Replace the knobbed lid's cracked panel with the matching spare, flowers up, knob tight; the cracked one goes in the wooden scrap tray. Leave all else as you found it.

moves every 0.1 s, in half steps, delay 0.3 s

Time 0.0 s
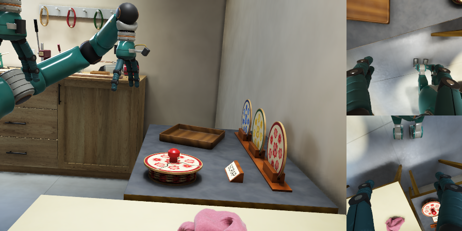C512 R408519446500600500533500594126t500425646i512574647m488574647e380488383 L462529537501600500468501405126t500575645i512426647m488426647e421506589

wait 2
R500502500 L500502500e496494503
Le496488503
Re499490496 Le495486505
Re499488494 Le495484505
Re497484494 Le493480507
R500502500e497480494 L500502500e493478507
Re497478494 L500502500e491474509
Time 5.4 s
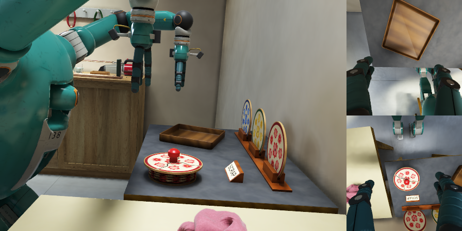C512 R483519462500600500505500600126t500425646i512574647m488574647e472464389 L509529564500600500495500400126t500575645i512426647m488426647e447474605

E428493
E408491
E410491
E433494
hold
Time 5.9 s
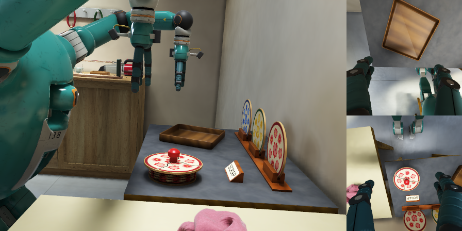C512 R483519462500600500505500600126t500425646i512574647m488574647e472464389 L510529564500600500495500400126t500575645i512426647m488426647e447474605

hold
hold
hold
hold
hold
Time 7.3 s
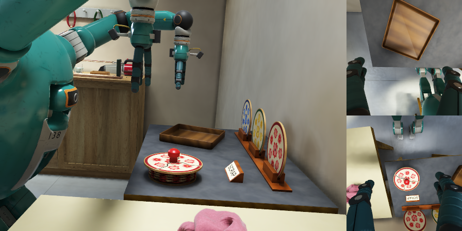C512 R483519462500600500505500600126t500425646i512574647m488574647e472463389 L510529564500600500495500400126t500592635i512409637m488409637e447474605

hold
L502502496
L505504484502500500500
L511510461506498500500
L517520433510498499500e554496468
L515530409510500499500e571502457
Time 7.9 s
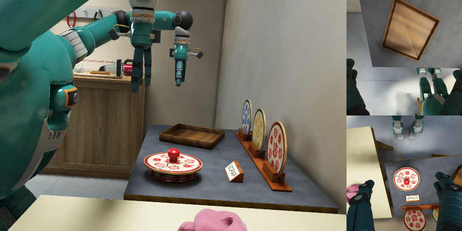C512 R483519462500600500505500600126t500425646i512574647m488574647e472463389 L510529564501600500495500400126t500602626i512400630m488400630e447474605

L510542393508500499500e576510450
L501548386e578516442
L489550386e572524442
L482544397498500500500e560528449
L482536421496500502500e545530462
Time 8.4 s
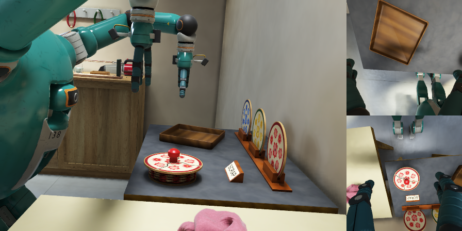C512 R483519462501600500505500600126t500425646i512574647m488574647e472463389 L513536544501600508496508400126t500602626i512400630m488400630e462474595

L486524451
L492510479
hold
hold
R502504500500504500500t500502500i500498500m500498500 Lt500498502i500503502m500503502
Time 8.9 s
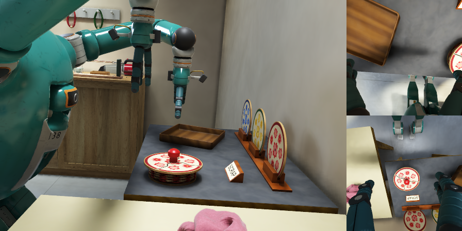C512 R483519462500600500505500600126t500425646i512574647m488574647e472464389 L509547520500600508496508400126t500602626i512400630m488400630e477480583

R506508500500510500500t500511500i500489500m500489500 Lt500495504i500506503m500506503
R510514501500518500500t500512500i500488500m500488500 Lt500495504i500506503m500506503
R514522501500524500500t500510499i500489499m500489499 L500502500t500495504
R516526501500530500500t500507499i500490499m500490499 L499506492t500498501i500502501m500502501
R518528501500536500500t500506500i500489500m500489500 L499514482t500493505i500506504m500506504
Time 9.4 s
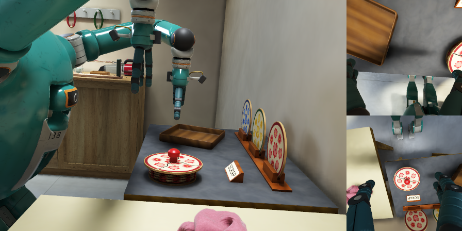C512 R484520462501600500509500600124t500429646i512570647m488570647e472464389 L509547520500600507496507400126t500600627i512403632m488403632e477480583

R520530500500538500500t500506500i500488500m500488500 L499524466t500501500i500501501m500501501
R522530500500538500500t500506500i500487500m500487500e504504504 L500536452t500496503i500505503m500505503
R522530498500538500500t500508500i500488500m500488500e504504504 L498544442t500501500i500496498m500496498
R520530500500536500500t500508500i500488500m500488500e506506506 L497546438
R520530500500536500500t500509500i500489500m500489500e506506506 L498540446
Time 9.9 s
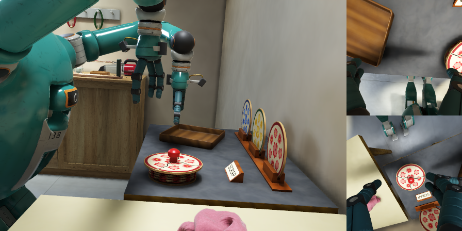C512 R488527462500600499538500593092t500442646i512551647m488551647e474466390 L509550516500600507496507400126t500594632i512410636m488410636e480482580

R520530500502536500500t500509500i500495500m500495500 L497530460498502498500
R520530500502538500500t500509500i500496500m500496500 L498516478
R520530500500538500500t500509500 L499508490
R520530502500536500500t500503500i500496500m500496500
R518530503500536500500t500513498i500488498m500488498
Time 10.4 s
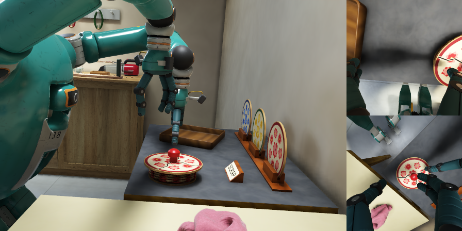C512 R494535462500600500568500573064t500455646i512535647m488535647e475468391 L508561501501600507496507400126t500595632i512407634m488407634e488487568

R520530500500538498500t500502500i500499500m500499500
R520530500500536498500t500514498i500493499m500493499
R520530500500536500500t500499501i500506501m500506501e505502510
R520530500500538500500e507506512
R520528500500538500500e509512509
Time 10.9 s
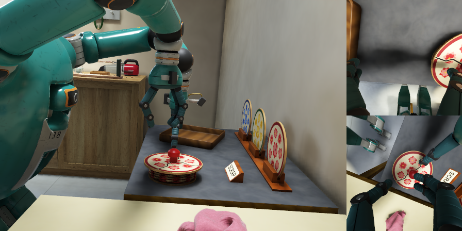C512 R500544463500600500590500544043t500467645i512527646m488527646e478471393 L508562500501600506495506400126t500595632i512406634m488406634e488487567

R520530500500536500500t500497500e507508508
R518528499500532500500e507508510
R516524501500528500500
R512518501500522500500
R506510502500514500500
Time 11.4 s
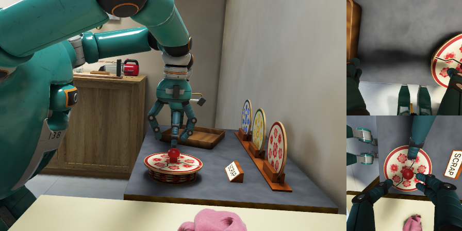C512 R505552463500600500600500510049t500467646i512533647m488533647e480473396 L508562500501600506495506400126t500595632i512406634m488406634e488488567

R504504500
R502502500500502498500
R500500500
hold
hold
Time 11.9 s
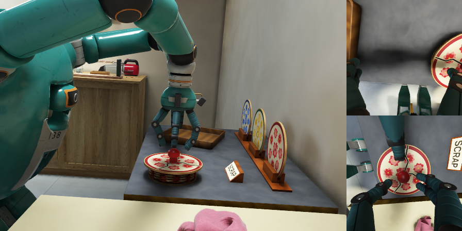C512 R508556463500600500600500492050t500466645i512533647m488533647e481475397 L508562500501600506495506400126t500595632i512406634m488406634e488488567

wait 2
R500504500 L500504500
R498510500t500504500i500496500m500496500 L500508500
R496518500t500505500i500495500m500495500 L500514500
R496522500502500502500t500505500i500495500m500495500 L500520502
R496524500t500505500i500495500m500495500 L500524504
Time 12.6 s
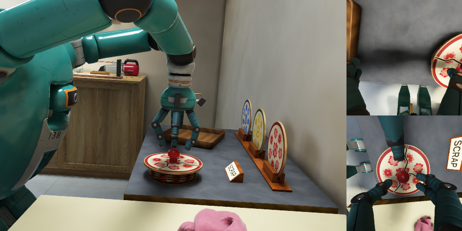C512 R508557463501600500600499492050t500466645i512533647m488533647e481476397 L508562500501600506495506400126t500595632i512406634m488406634e488488567

R496520500500500500500t500505500i500495500m500495500 L500522502500498502500
R498512500t500505500i500495500m500495500 L500516502
Rt500505500i500495500m500495500 L500508502500500500500
Rt500505500i500495500m500495500
Rt500505500i500495500m500495500 L498504500
